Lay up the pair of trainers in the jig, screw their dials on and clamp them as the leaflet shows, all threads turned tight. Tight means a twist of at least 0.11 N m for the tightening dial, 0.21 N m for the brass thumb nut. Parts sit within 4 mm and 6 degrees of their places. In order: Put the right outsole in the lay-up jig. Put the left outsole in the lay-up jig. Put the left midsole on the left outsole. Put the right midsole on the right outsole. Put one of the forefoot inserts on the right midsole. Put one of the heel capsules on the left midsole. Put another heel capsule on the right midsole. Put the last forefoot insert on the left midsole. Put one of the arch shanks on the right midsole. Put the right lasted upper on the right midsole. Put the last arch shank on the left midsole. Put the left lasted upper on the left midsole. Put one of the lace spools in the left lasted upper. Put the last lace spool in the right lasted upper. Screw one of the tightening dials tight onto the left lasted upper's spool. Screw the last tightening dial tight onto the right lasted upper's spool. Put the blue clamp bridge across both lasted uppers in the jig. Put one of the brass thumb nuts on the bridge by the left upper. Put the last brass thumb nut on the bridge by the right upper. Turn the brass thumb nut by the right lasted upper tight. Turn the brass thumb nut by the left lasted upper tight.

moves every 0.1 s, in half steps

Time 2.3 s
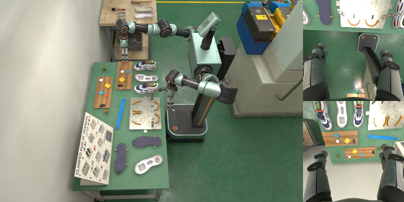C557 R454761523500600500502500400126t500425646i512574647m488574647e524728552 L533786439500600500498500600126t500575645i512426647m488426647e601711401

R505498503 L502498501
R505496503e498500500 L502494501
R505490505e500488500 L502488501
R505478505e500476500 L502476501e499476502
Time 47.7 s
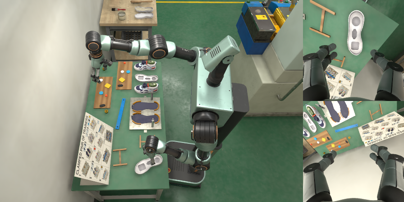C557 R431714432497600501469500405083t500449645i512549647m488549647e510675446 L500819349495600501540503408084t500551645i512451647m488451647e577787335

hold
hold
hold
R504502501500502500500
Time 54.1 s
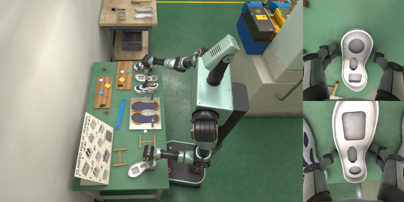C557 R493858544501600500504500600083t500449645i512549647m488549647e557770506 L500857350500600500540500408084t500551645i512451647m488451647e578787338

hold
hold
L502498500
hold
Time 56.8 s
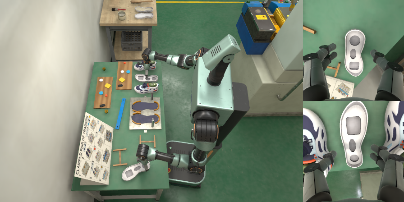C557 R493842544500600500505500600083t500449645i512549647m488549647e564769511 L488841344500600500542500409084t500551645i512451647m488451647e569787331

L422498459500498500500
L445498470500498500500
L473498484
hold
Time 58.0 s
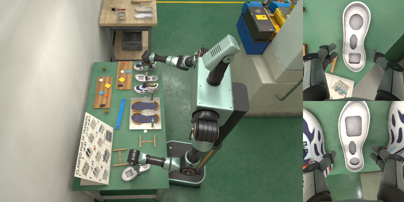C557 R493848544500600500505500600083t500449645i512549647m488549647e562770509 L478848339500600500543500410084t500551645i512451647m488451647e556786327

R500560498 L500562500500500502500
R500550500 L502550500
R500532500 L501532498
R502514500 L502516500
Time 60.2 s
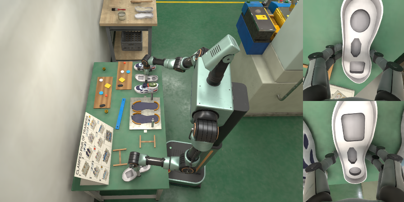C557 R493858544500600500505500600067t500455645i512543647m488535647e557770506 L478858339500600500543500410067t500549645i512466647m488465647e556787330

Rt500506500i500497500m500497499 Li500505500
Rt500510500i500494500m500495499 Li500506500
Rt500510499i500493499m500493498 Lt500496500i500502499m500503500
Rt500510499i500492499m500492499 Lt500492500i500503499m500505500
Rm500491499 Lt500488499i500505498m500508499
Li500507498
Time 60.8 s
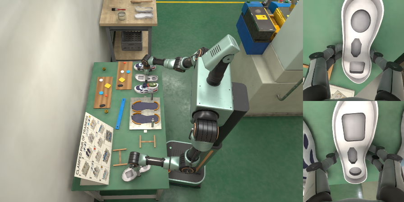C557 R493858544500600500505500600064t500458646i512542647m488535647e557770506 L478858339500600500543500410064t500547645i512468647m488465646e556787330

Lt500490500i500508499m500508499
Li500508499
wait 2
R504468499 L502478501
R504434499 L501458506
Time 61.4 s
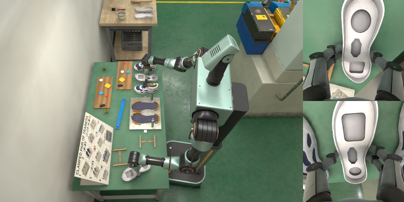C557 R493854544500600501505500600064t500458646i512542647m488535647e558771506 L477855340499600500543500409063t500547645i512468647m488465646e556787330

R504404499 L503444522
R503386495500502500500 L508440541
R504378483 L510442559
R507384468499504502500 L509452562
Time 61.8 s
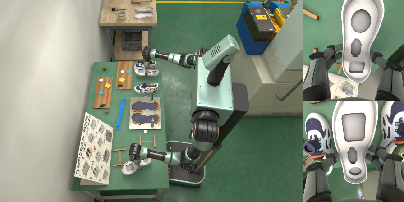C557 R493834543499600501506499600064t500458646i512542647m488535647e567768513 L479845347499600500543500410063t500547645i512468647m488465646e558788335

R509396444499504504500 L504462552
R513410419499504504500 L505474538
R518438395499506504500 L504486517
R520460380499506506500
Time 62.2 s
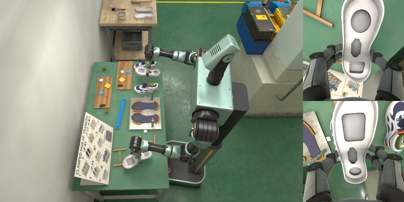C557 R495816528496600501509499600064t500458646i512542647m488535647e576766517 L479839356499600500543500410063t500547645i512468647m488465646e558788344

R520484372499504506500
R519496374499504506500
R519502374500504508500
R519504374500504508500
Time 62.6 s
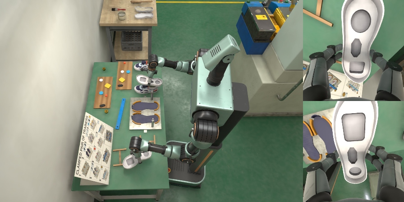C557 R500814499489599502513499599064t500458646i512542647m488535647e582777503 L479839356500600500543500410063t500547645i512468647m488465646e558788344

R519504376500504508500
R519502382499504506500
R517502399499504506500
R512502423
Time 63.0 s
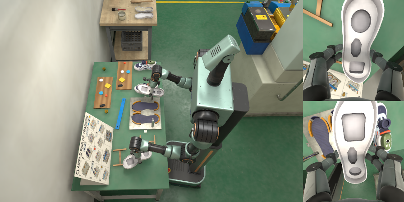C557 R503815478485599502515500599064t500458646i512542647m488535647e585788471 L479839356500600500543500410063t500547645i512468647m488465646e558788344

R509500459
R504500485
hold
hold
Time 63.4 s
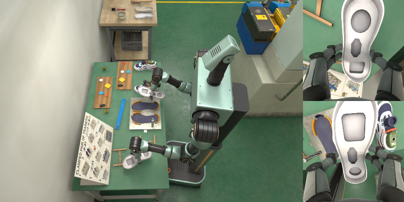C557 R503816473485599503516500599064t500458646i512542647m488535647e585788461 L479839356500600500543500410063t500547645i512468647m488465646e558788344

hold
hold
B500503504
B499513518
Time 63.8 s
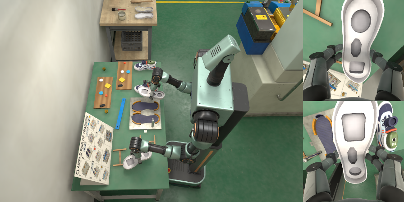C557 R503816472485599502515500599064t500458646i512542647m488535647e585788461 L480839355500600500543500410063t500547645i512468647m488465646e558788344

B498527536
B496538550
B496539552
B497533543
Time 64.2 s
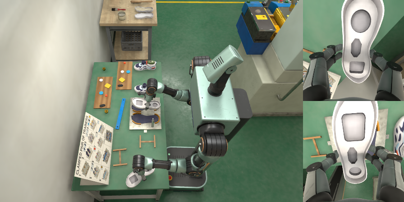C557 R493815443485599500501500600064t500458646i512542647m488535647e577788445 L486839324500600500555501417063t500547645i512468647m488465646e565788327

B499520526
hold
hold
hold
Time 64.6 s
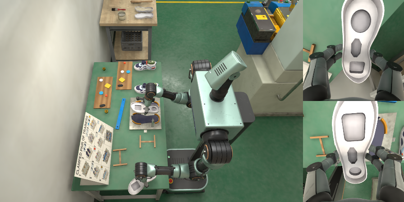C557 R492816440485599500498500600064t500458646i512542647m488535647e575788442 L488839320499600500557500418063t500547645i512468647m488465646e568788322

hold
hold
hold
hold
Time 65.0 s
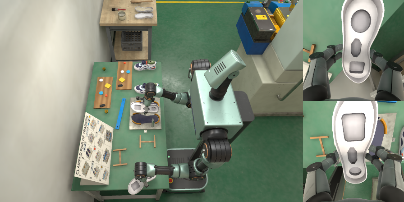C557 R492815438485599500498500600064t500458646i512542647m488535647e575788441 L488839318500600500557500418063t500547645i512468647m488465646e568788321

hold
hold
hold
R502530501499500496500
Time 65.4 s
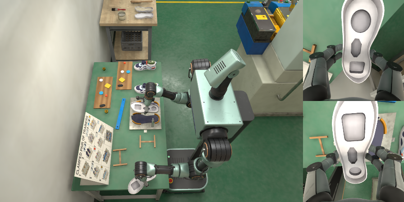C557 R492816439485599500498500600064t500458646i512542647m488535647e575788441 L488839320500600500557500418063t500547645i512468647m488465646e568788321

R503564497500500490500
R505594497500500484500
R504606499500500484500
R504596501501500485500
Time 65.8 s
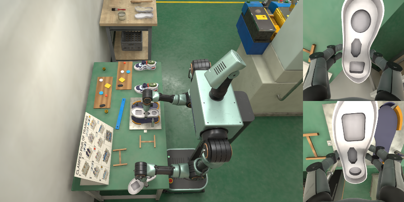C557 R493836439496600500498500600064t500458646i512542647m488535647e574788441 L488839319500600500557500418063t500547645i512468647m488465646e568788321

R505570503500500490500
R504536501
hold
R504498499500500500500
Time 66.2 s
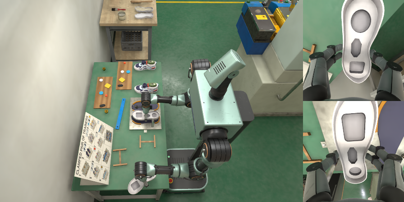C557 R493843439500600500498500600064t500458646i512542647m488535647e573788441 L488839319500600500557500418063t500547645i512468647m488465646e568788321

hold
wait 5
R502498501
hold
hold
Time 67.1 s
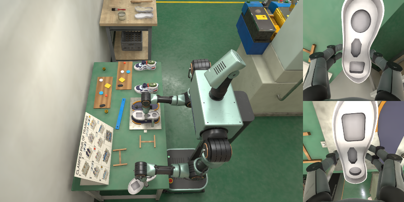C557 R493843439500600500498500600064t500458646i512542647m488535647e573788442 L488839319500600500557500418063t500547645i512468647m488465646e568788321

hold
R499520496
R496542493502500500500
R498544492
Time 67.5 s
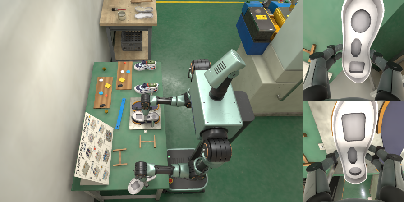C557 R493849438501600500498500600064t500458646i512542647m488535647e572788441 L488839319500600500557500418063t500547645i512468647m488465646e568788321

R499530496
R502522500
R502518501
R502510501
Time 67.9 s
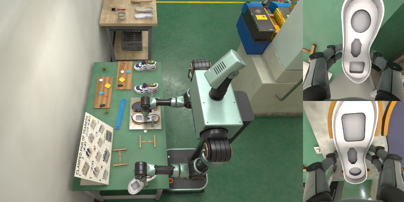C557 R492854438500600500498500600064t500458646i512542646m488535647e572788440 L488839319500600500557500418063t500547645i512468647m488465646e568788321

hold
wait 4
Rt500507499i500495500m500494499
Rt500503500i500498500m500498500
Rt500499500i500501500m500501500
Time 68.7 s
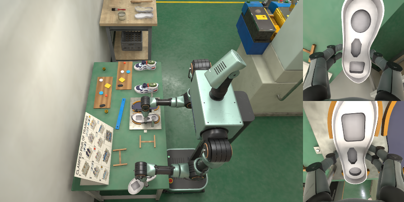C557 R492854438500600500498500600064t500457645i512542646m488535647e572788440 L488839319500600500557500418063t500547645i512468647m488465646e568788321

Rt500498500i500502500m500502500
Rt500497500i500504500m500504500
Rt500496500i500505500m500505500
Rt500495500m500510500
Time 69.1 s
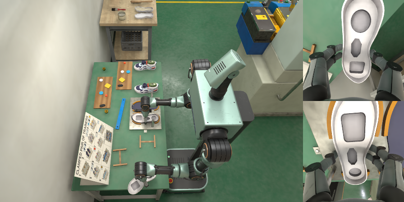C557 R492854438500600500498500600071t500454645i512545646m488538647e572788440 L488839319500600500557500418063t500547645i512468647m488465646e568788321

Rt500498500i500501500
hold
Rt500501500
hold
hold
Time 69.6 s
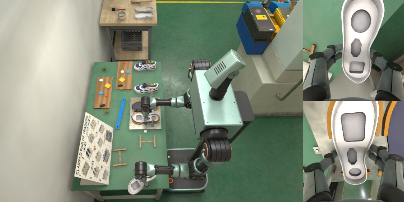C557 R492854438500600500498500600077t500452645i512547646m488546647e572788440 L488839319500600500557500418063t500547645i512468647m488465646e568788321

R500466500 L523498501
R494432501 L546498501
R482402502 L566498503
R474392504 L573496503
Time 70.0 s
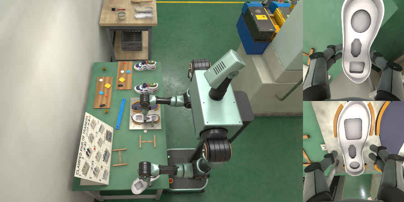C557 R491843438500600500498500600077t500452645i512547646m488546647e570788440 L496839319499600500557500418063t500547645i512468647m488465646e576788321

R470402505 L564498503
R476428504 L546498503500500498500
R486460501 L525498502
hold
